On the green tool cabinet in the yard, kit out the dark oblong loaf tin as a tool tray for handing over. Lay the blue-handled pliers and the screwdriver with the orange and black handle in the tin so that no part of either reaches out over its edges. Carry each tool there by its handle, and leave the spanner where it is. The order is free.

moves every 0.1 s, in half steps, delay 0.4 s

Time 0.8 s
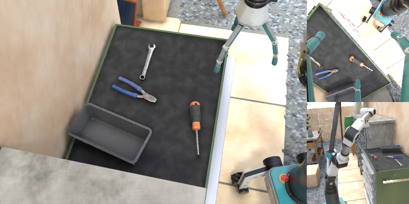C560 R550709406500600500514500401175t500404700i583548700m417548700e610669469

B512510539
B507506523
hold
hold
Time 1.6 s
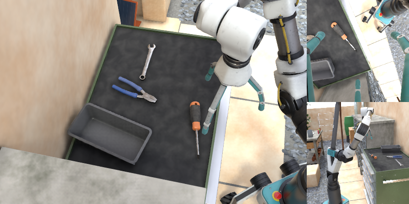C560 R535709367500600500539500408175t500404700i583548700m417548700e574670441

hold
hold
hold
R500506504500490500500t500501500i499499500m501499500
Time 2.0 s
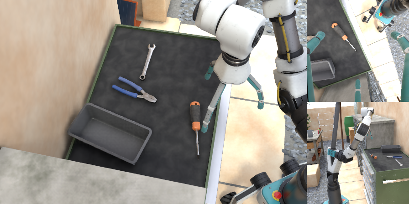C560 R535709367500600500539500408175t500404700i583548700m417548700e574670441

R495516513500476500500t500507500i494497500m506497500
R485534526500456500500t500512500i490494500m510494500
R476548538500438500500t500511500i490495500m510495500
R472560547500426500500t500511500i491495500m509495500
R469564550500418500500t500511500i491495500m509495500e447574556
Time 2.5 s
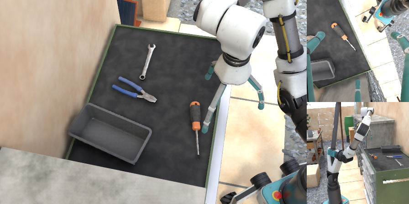C560 R535709367500600500540500408175t500404700i583548700m417548700e574670441

R468568552502416501500t500511500i491494500m509494500e460570555
R468574552502414501500t500511500i491494500m509494500e471568555
R469588550500416500500t500511500i491494500m509494500
R471602549500418500500t500511500i490495500m510495500
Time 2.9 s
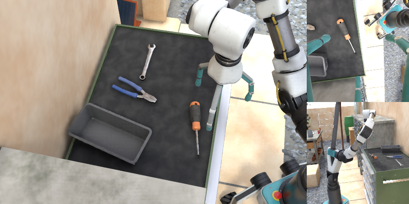C560 R531718374500600500570499429145t500421700i569540700m431540700e566680450

R474618541500430500500t500511500i490495500m510495500
R481622531499446502500t500511500i490495500m510495500
R492604519499468502500t500511500i490494500m510494500
R499576508t500512500i490494500m510494500
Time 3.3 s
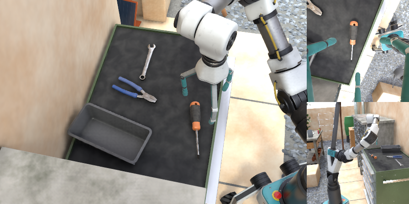C560 R525729382500600500594500465120t500435700i558533700m442533700e563688457

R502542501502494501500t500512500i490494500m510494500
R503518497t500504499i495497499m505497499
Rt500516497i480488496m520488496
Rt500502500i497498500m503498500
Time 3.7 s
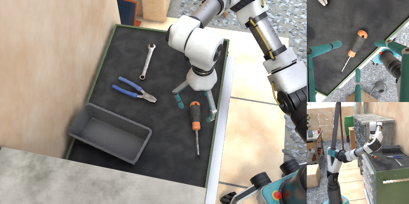C560 R521749388500600499600500499090t500450700i545526700m455526700e558702465

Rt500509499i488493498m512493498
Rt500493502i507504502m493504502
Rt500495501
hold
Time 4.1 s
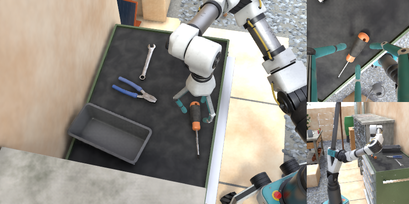C560 R521755388500600500600500502060t500464699i531518698m469518698e558705466

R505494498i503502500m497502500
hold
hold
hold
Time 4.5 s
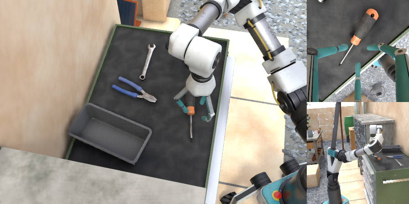C560 R521755388500600500600500501059t500463700i530517699m470517699e558705466

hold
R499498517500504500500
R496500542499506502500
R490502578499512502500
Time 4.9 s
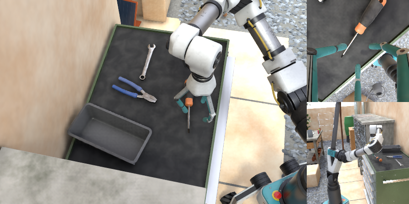C560 R521755388500600500600500501064t500462700i533519699m467519699e558705466

R486502602500514500500
R486506607500516500500e524586547
R487512594500514500500e527574539
R494524562502510501500e525554530
R498534532e512542518
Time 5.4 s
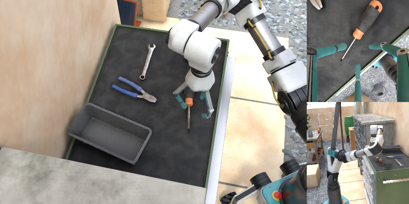C560 R520755396499600500600501497064t500462700i533519699m467519699e560714472

R501534509e504528510
R502528501e503522508
R503516499e500516504
hold
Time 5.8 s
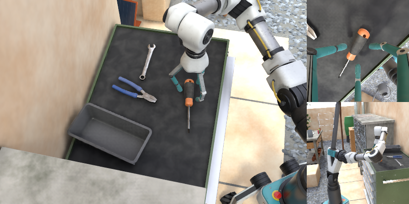C560 R518757410500600498599500490064t500462700i533519699m467519699e563723477

hold
hold
hold
Rt500506500i495497500m505497500
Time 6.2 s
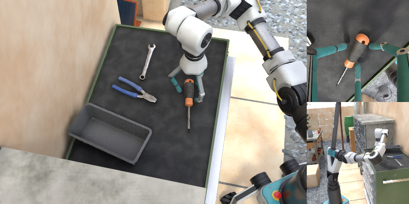C560 R518763412500600500599500489064t500462700i533519699m467519699e565726478

Rt500512500i490494500m510494500
Rt500512500i490494500m510494500
Rt500513500i490494500m510494500
Rt500501500i500500499m510494500
Rt500507497i492495497m508495497
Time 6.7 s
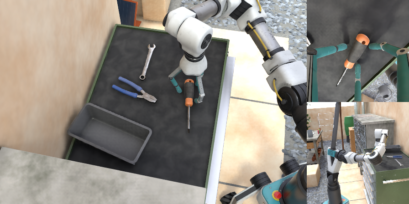C560 R518763412500600500599500489062t500463700i532519699m468519699e565726478

Rt500515495i483489494m515490494
Rt500522493i477485492m521486491
R503486497i481485493m518486492
R503466497t500523493i485485494m516485493e515464495
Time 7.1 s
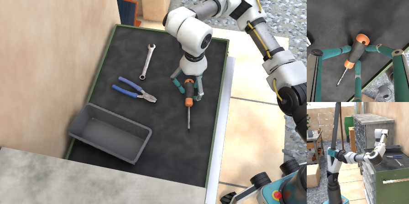C560 R518763412500600500599500489041t500473700i524515699m478513701e565726478

R495436491500508500500t500521494i488485495m514484494e535408484
R482402480500522500500i489484495m513484494e552346458
R462390461500542500500e546320430
R440404441499562502500i490483495m512483494e518334408
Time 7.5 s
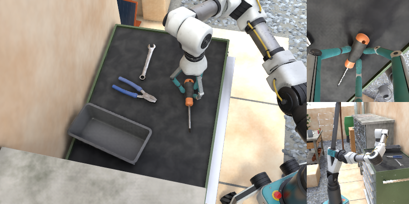C560 R518762412500600500599500489031t500475699i515513697m484513698e565724478

R422436427499576502500
R413464421499584502500i490483495m511482494
R414480419499586502500e446432404
R414490419499586502500i491483495m510482494e440450408
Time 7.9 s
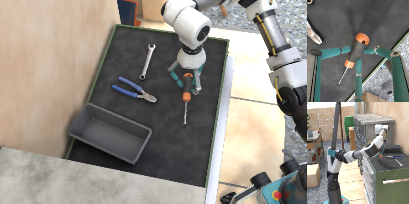C560 R515750409500600500598500479031t500475699i516512697m485512698e572703472

R414494419498586504500e425476420
R413498421498586504500i492483495m509482494e416496426
R416498420498586504500e407514432
R415498422499586502500t500523493i493482495m508482494e407518427
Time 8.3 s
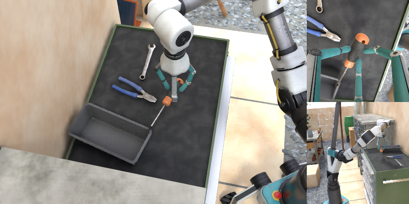C560 R499741395501600501574500433031t500474699i516512698m484511698e565681450

R416498420499586502500e409522422
R416496420499586502500i494482496m507482495e413526417
R420498422499586502500e416532414
R421498424499582502500e424532411
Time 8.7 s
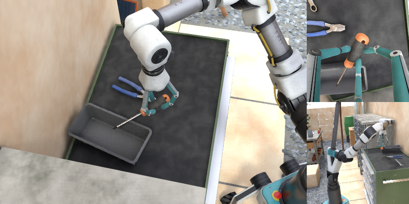C560 R486741384500600500539500408031t500474699i516511698m484511698e555679440

R431498435499570502500e433534421
R450496449499554502500e442540442
R470496468499536502500e455540467
R487498484
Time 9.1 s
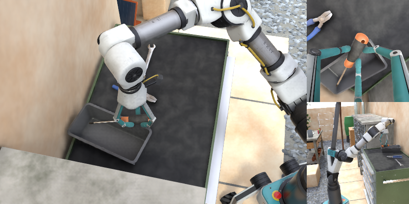C560 R471741370501600500490500401031t500473699i516511698m484510698e541683426

hold
R503496499
hold
hold
